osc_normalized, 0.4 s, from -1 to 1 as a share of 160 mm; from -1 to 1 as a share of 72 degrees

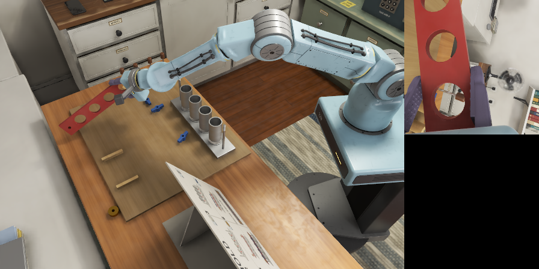R 874 -116 1027, 85 -37 -38, 42 3 91, 56. Camera 640 693 1703, -4 -64 -76, -100 7 -2

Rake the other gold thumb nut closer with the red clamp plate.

[0.113, -0.374, -0.043, -0.011, -0.040, -0.063, -0.30]
